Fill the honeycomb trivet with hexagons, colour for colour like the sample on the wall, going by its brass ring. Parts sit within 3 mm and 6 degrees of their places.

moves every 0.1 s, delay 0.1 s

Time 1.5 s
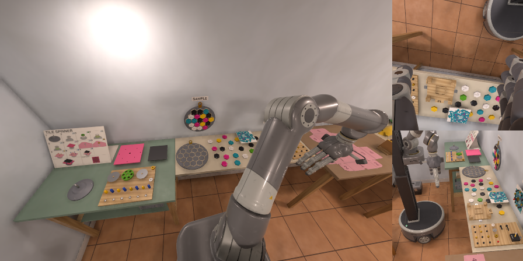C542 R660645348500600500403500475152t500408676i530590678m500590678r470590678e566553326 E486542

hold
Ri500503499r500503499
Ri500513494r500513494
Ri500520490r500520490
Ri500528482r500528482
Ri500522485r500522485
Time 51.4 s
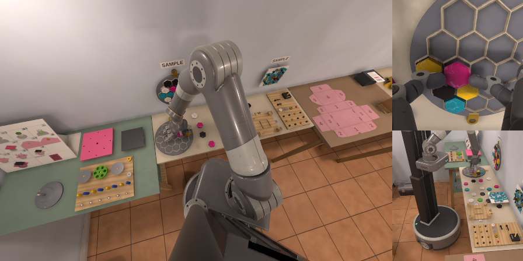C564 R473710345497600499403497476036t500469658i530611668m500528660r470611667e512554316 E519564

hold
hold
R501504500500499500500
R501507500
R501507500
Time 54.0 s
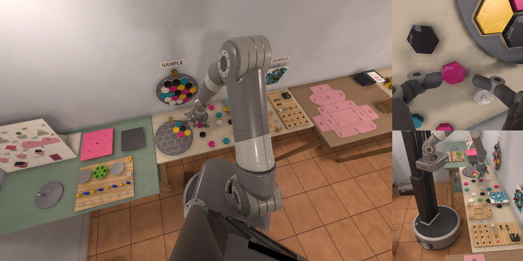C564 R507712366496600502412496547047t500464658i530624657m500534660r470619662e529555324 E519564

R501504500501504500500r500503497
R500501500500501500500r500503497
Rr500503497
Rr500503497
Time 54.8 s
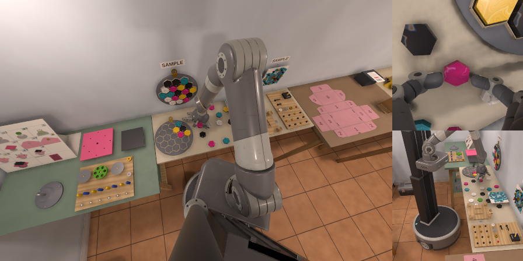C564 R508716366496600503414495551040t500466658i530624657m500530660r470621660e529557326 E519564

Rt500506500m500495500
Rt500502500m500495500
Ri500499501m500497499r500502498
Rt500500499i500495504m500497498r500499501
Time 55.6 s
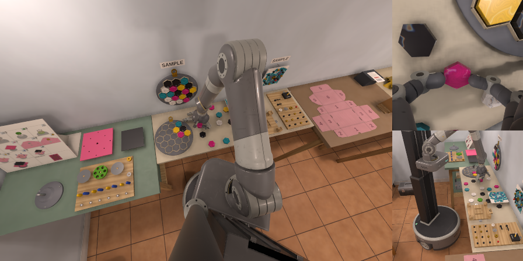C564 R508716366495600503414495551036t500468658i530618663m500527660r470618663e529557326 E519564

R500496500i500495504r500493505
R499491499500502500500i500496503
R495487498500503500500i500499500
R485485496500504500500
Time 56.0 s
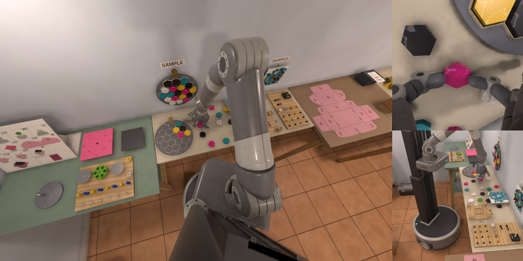C564 R507712366495600503415494553036t500468658i530612667m500527660r470612667e529555324 E519564

R475485493500504499500i500499500
R464487490499504499500
R457490489499505499500
R455493488500505499500
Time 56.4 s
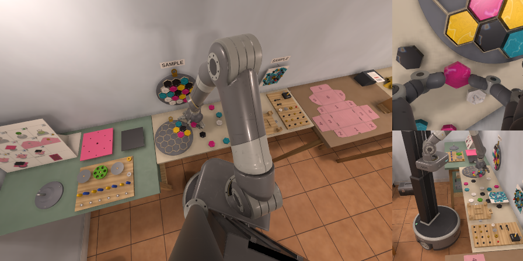C564 R492707362496600502419496559036t500468658i530611667m500527660r470611667e519552318 E519564

R454495487500505500500
R454497487500505500500
R454499488500504500500
R453501488500504500500
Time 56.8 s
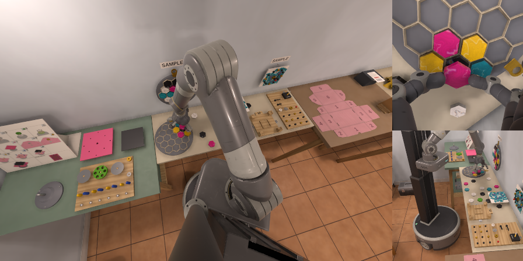C564 R471705356497600503424496565036t500468658i530611667m500527660r470611667e505553312 E519564

R455503488500505500500
R462505490500505500500
R471506491499504500500
R482506495500503500500
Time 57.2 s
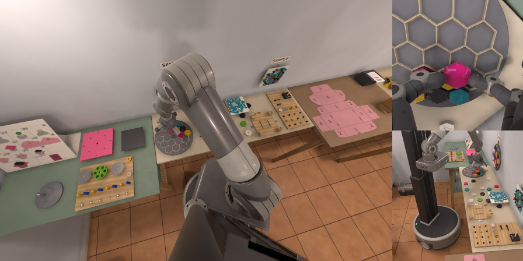C564 R454708351498600502429497570036t500468658i530611667m500527660r470611667e495558308 E519564

R491506497500502500500
R497503499500501501500
hold
hold
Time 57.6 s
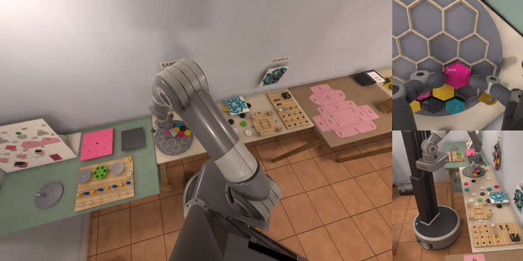C564 R452709351498600502430497572036t500468658i530611667m500527660r470611667e492559307 E519564

R500499500
R500500500
R501505501
R502510502500501499500
R501510501
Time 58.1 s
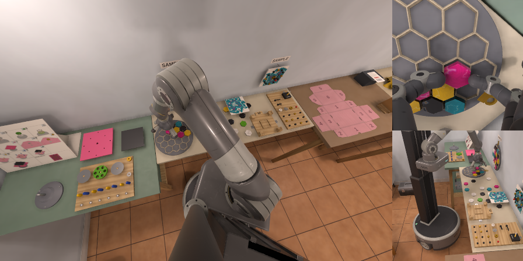C564 R452711351498600502430497572036t500468658i530611667m500527660r470611667e492561308 E519564

R500506500
hold
hold
hold
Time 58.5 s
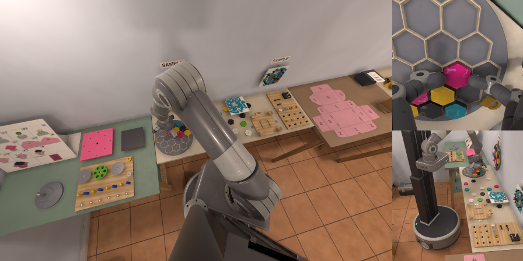C564 R452713351499600502431498572036t500468658i530611667m500527660r470611667e491562309 E519564

Rm500499500
R500498500t500501500m500499500
R500496500t500498500m500502500
R501492500t500496500m500503500
R505487501500499499500t500495500m500505500
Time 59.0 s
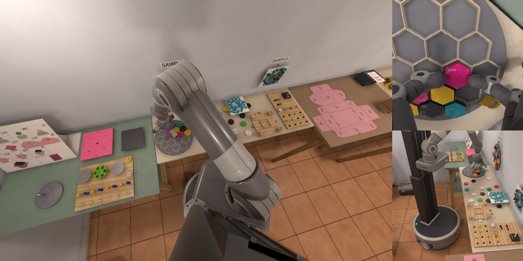C564 R452712351499600502431498572037t500468658i530611667m500528660r470611667e492561308 E519564

R512483503i500507496m500505500r500506495
R523482506500499498500i500510493r500510493
R534483510499498497500i500510492r500511492e514485498
R543485512499497496500i500506495m500501500r500508494e518486501
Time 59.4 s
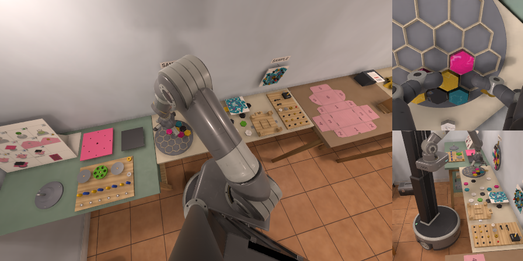C564 R460705353501600502429499571046t500464658i530619662m500533660r470619662e497555307 E519564

R547487514500497496500i500503497r500504497e522487503
R550489514500498497500r500502498e523488504
R551491514499498497500i500504496
R551492515499498496500r500502498
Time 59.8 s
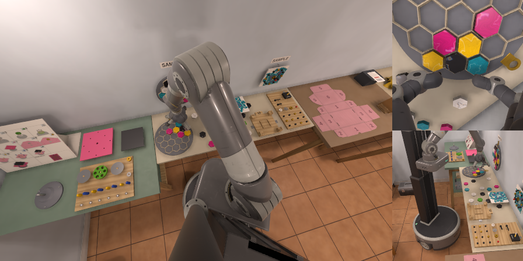C564 R481699359505600502427502568047t500464658i530621660m500534660r470623659e507549309 E519564

R551493515500498496500r500503497
R551494514500498496500
R551495514500498496500
R551495515500498496500
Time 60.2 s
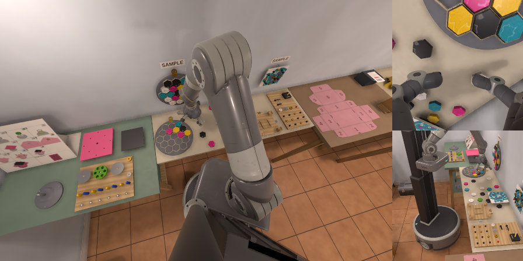C564 R504696366510599502425507565047t500464658i530624657m500534660r470622659e517546311 E519564

R551496514500498497500
R551497514500498497500
R551497514500498496500
R551497515500498496500
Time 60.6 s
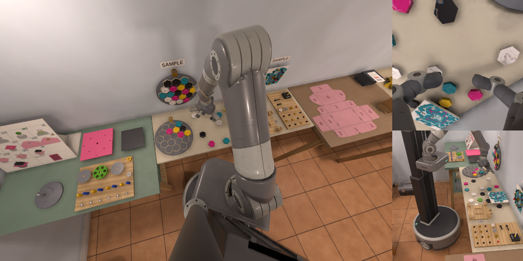C564 R526694372515599502423510563047t500464658i530624657m500534660r470622659e526546315 E519564

R551497514500498496500
R551498514500498497500
R551498515500498497500
R551498515500498496500
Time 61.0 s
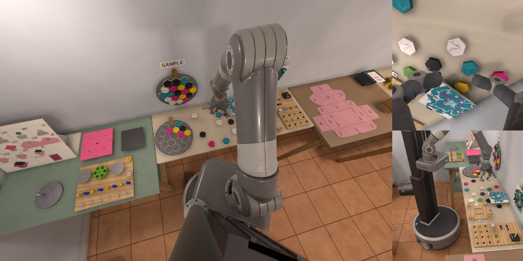C564 R549693379520598502421514560047t500464658i530624657m500534660r470622659e536547318 E519564

R551499514500498496500
R551499514500498497500
R551499514500498497500
R551499515500498496500e516509509
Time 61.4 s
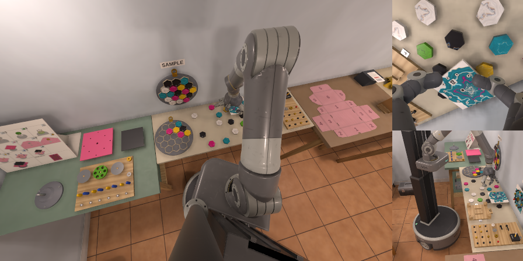C564 R572693385524597502420519557047t500464658i530624657m500534660r470622659e545550322 E519564

R551500514500498496500e516511510
R550500514500497497500
R552500514501497497500
R552501515501498496500
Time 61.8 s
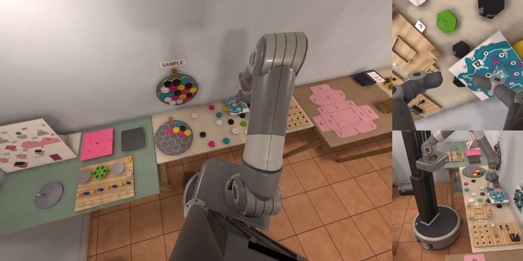C564 R595693392529596503419523554047t500464658i530624657m500534660r470622659e555555326 E519564

R551502515500498496500
R550502515500498496500
R551502514501498497500
R551503514501498497500
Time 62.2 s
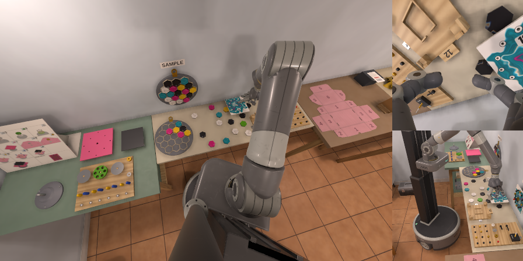C564 R618694398534594503419527552047t500464658i530624657m500534660r470622659e565563330 E519564

R548506513500497496500
R533514509
R517520505501499498500
R506518502r500504496
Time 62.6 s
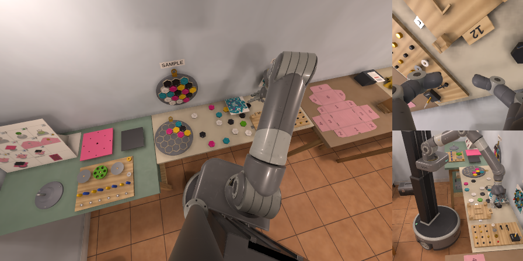C564 R635698403537593504418530549047t500464658i530624657m500534660r470622659e573572334 E519564

R501512501
R499506500
hold
hold
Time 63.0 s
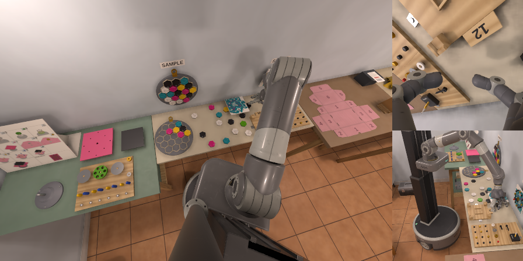C564 R636703404538592505418531549047t500464658i530624657m500534660r470622659e573575335 E519564

hold
R500504498
R499508497
R499508498
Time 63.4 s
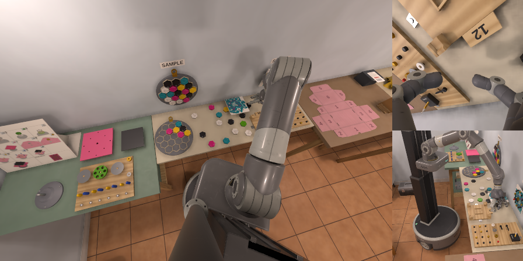C564 R636704403538592505418531549047t500464658i530624657m500534660r470622659e573575335 E519564

R500505500
R503503500
R506502499500500499500
R510501498
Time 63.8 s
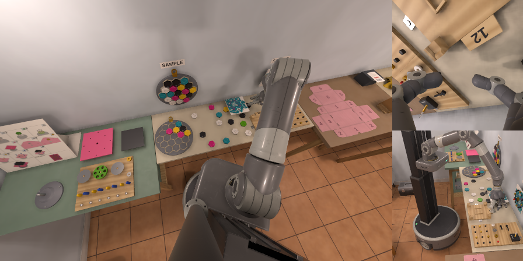C564 R637706403537593506418530549047t500464658i530626655m500534660r470622659e574576335 E519564

R513501498i500498503
R517501498i500497503
R519501498i500496504
R520501497i500498502
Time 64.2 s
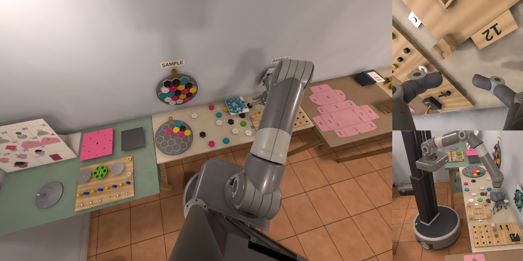C564 R643706402537593506418530549047t500464658i530627655m500534660r470622659e579577334 E519564

R520501497i500499501
R521501498
R520501498i500499501
R520501497
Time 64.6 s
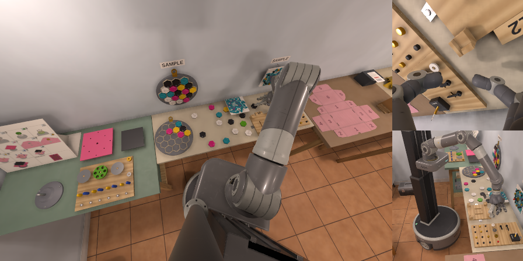C564 R652706401537593505418530549047t500464658i530627655m500534660r470622659e585580333 E519564

R520501497
R520501498
R519501498i500498502
R519501498i500497502
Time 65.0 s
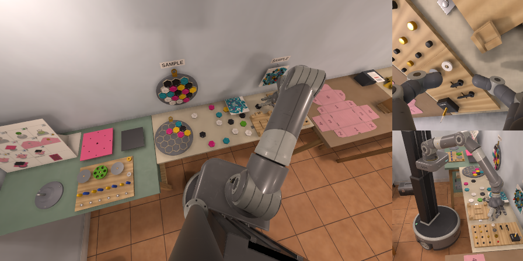C564 R660706400537593505418530549047t500464658i530628654m500534660r470622659e590582332 E519564

R519500498i500497503
R515500498i500495504
R509501499i500493505
Ri500492506
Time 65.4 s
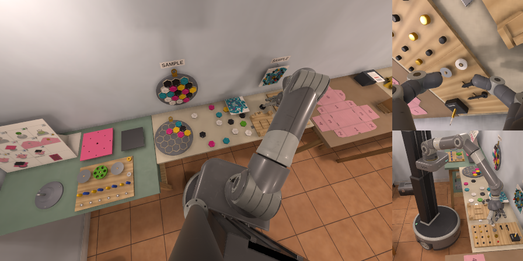C564 R667706399537593506418530549047t500464658i530627655m500534660r470622659e594585330 E519564

R502501500i500493506
Ri500497503
hold
R500501500i500496504
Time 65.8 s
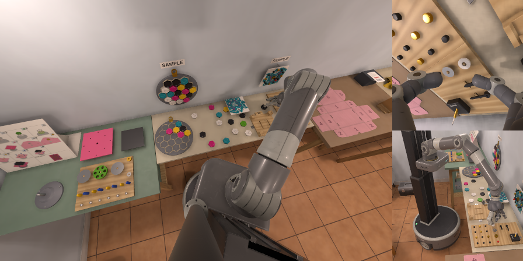C564 R668706399537593506418530549047t500464658i530624657m500534660r470622659e594585330 E519564

R499497500i500495504
R499493500
R495489502500501501500i500496503
R489487504500503505500i500503498
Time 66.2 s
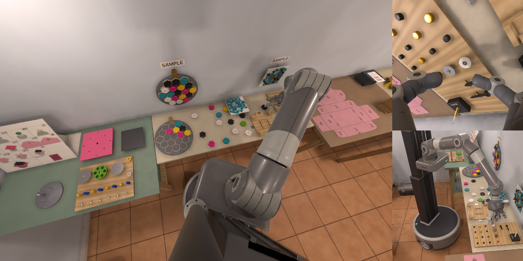C564 R668704399537593505418530549047t500464658i530619661m500534660r470622659e593583330 E519564

R480489507500505508500i500504497
R471494509500507510500i500505496
R463501512500507510500
R460507513500507510500
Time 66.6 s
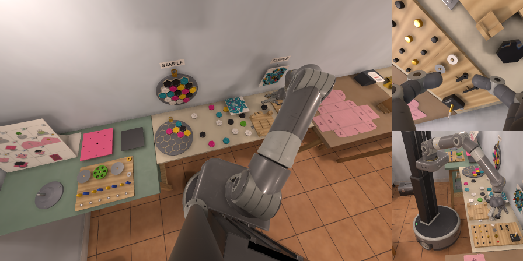C564 R657700402526597503420520556047t500464658i530623658m500534660r470622659e593582330 E519564

R461515512500507511500
R466521511500507511500
R476525507500507511500
R486524504501507511500
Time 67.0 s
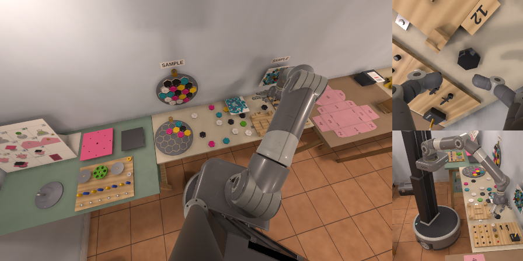C564 R640707408511599501424507565047t500464658i530625657m500534660r470622659e593590332 E519564

R495518501501505509500
R499512500501503506500
hold
R500501500500501501500
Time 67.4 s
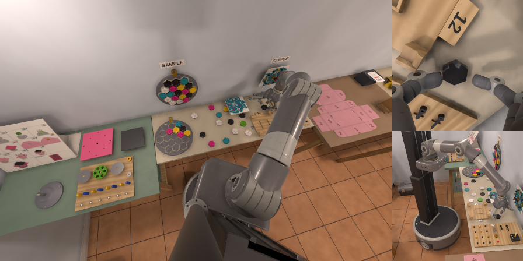C564 R638715408499600502429498570047t500464658i530625657m500534660r470622659e597596332 E519564

hold
hold
R502500499500501500500
R504501498
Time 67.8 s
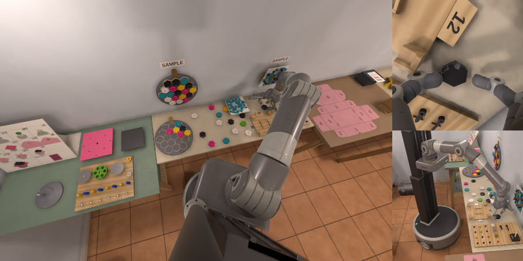C564 R638715408499600501429498571047t500464658i530625657m500534660r470622659e597597332 E519564

R503504498501501500500
R501506499
hold
R500501500
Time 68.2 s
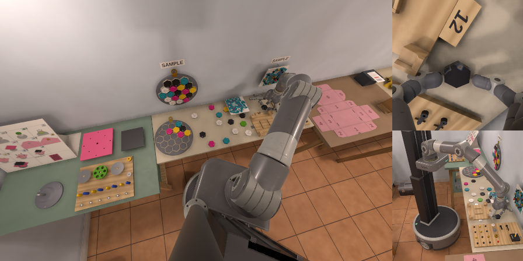C564 R639716407499600502430498571047t500464658i530625657m500534660r470622659e598597332 E519564

hold
hold
R500500499499500501500t500503500m500496500r500503498
Rt500504500m500495500
R500500500m500495500
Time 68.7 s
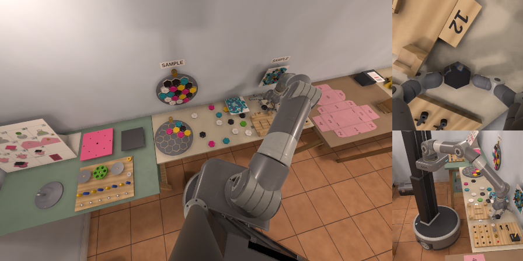C564 R639716407498600501430498572044t500465658i530625657m500532660r470623658e598598332 E519564

Rt500506500m500495500
Rt500506500m500495500
Rt500500499m500499500
Rt500501499i500498502m500497498r500498502
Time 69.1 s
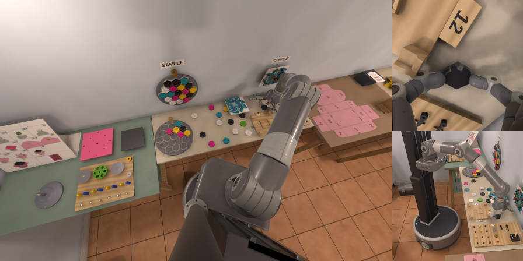C564 R639716408498600501430498571036t500469658i530625657m500528660r470625657e598598332 E519564

R500500500i500493506r500494505
R500499500t500502499m500497499r500493506
R500498500i500492506r500492506
R500497500i500493505r500492506
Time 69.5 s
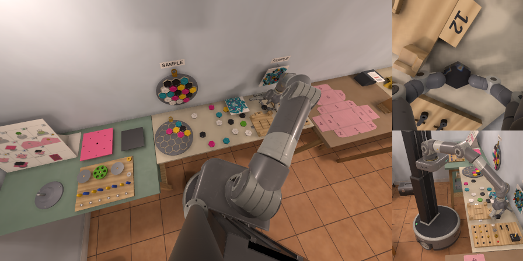C564 R639716407498600501430498571036t500469658i530619662m500528660r470619661e598598332 E519564

R500495500i500494505r500493505
R500489500i500495503
R500483499
R497476497500498500500
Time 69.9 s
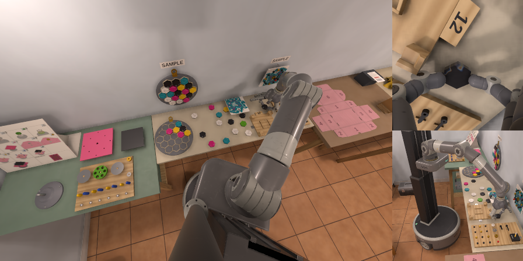C564 R639713407498600502430498571036t500469658i530612667m500528660r470612667e598594331 E519564

R492473495500496501500
R476478489500494501500
R460488483499492500500e482459494
R452494480499492500500e478461494
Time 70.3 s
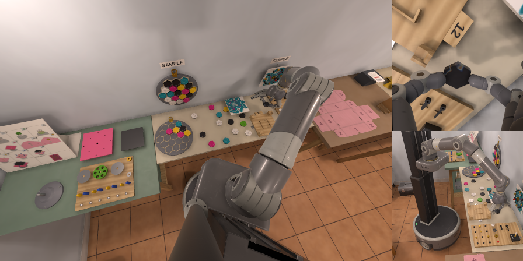C564 R631703404497600502425497566036t500469658i530611667m500528660r470612667e593579328 E519564

R451496479500492501500
R452497479500492501500
R453497479499491500500
R452498478499491500500
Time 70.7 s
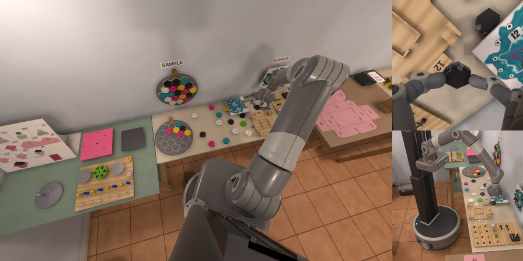C564 R610701395497600502417497556036t500469658i530611667m500528660r470612667e585564324 E519564

R452499479500492501500
R453499478500492501500
R453499478499492501500
R452499479499492501500
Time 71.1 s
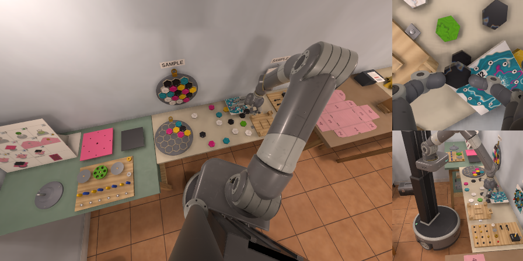C564 R589701385497600501411496545036t500469658i530611667m500528660r470612667e577555321 E519564

R452499479499491501500
R452499478500491500500
R453500479500492500500
R452500479499492501500
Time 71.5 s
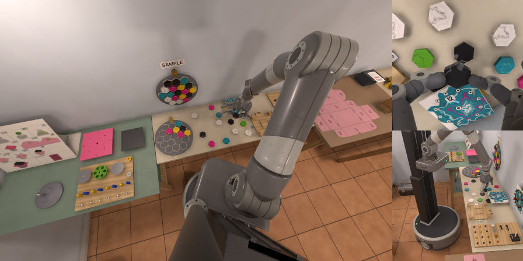C564 R568701375497600501406496533036t500469658i530611667m500528660r470612667e567549319 E519564

R452500479499492501500
R453500479500492501500
R453501478500491501500
R453501478500491500500
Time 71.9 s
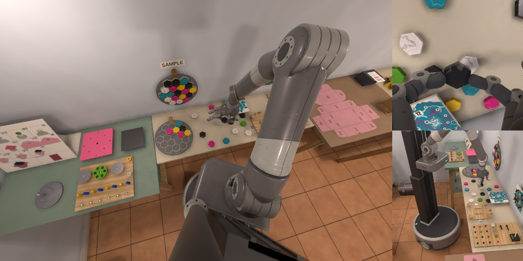C564 R547701366495600500402496520036t500469658i530611667m500528660r470612667e557545317 E519564

R452501478500492500500
R452501479500492501500
R453502479499492501500
R453503478499491501500e467499497
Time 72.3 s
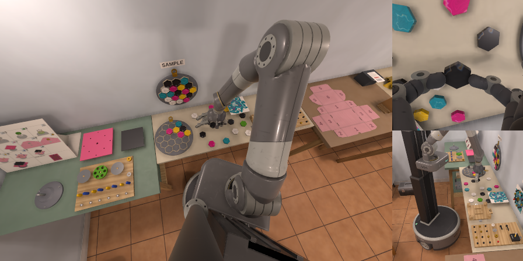C564 R525701356495600500400495507036t500469658i530611667m500528660r470612667e545544316 E519564

R452503478500491501500e466499495
R452503478500492500500e469500495
R453503479500492500500
R453505479500491501500
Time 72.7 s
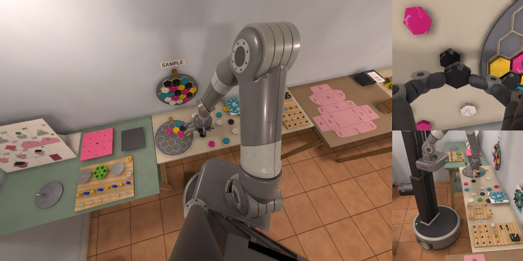C564 R504703346495600499400495495036t500469658i530611667m500528660r470612667e529544314 E519564

R454506480500491501500
R461507483500492501500
R470507486500492501500
R482507491500494501500
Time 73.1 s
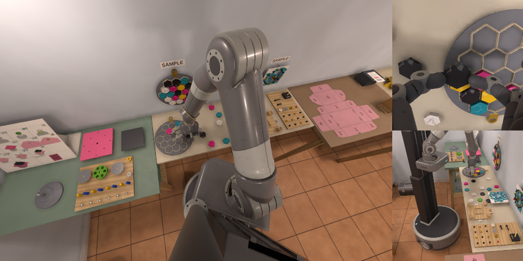C564 R486706338495600498402494481036t500469658i530611667m500528660r470612667e518547312 E519564

R491506496500496501500
R496504498
R499501499500499500500
hold
